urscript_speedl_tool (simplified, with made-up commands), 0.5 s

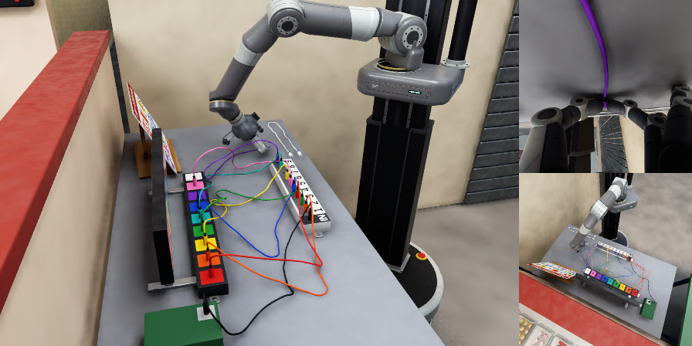R 8 725 1531, 53 79 30, -34 -13 93, 4, tips 0 -16 159, 30 114 166, 0 12 161, -30 104 172. Base. Camera 1535, -1 48 88, 100 1 0

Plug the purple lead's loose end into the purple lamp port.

speedl(in_tool([-0.032, 0.006, -0.040, 0.00, 0.00, 0.00]), a=5)
rq_move(255)
set_thumb([0.000, 0.000, 0.000])
set_index([0.000, -0.010, 0.005])
set_middle([0.000, 0.000, 0.000])
set_ring([0.000, -0.002, 0.000])
set_base([0.000, 0.000, 0.000])
